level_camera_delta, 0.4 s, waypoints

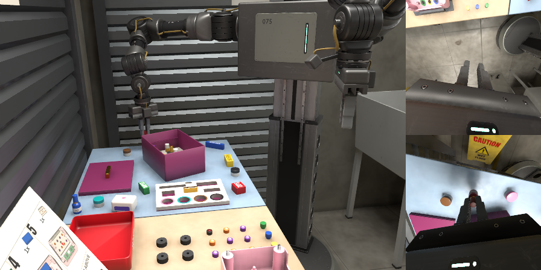R -252 476 1394, 0 100 0, 84 0 54, 13. L 311 238 750, 1 100 1, 19 -1 98, 19. Base. Camera 553, -1 33 94, 100 2 0

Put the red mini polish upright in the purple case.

R520420460500501500496 L501500500 B500500500
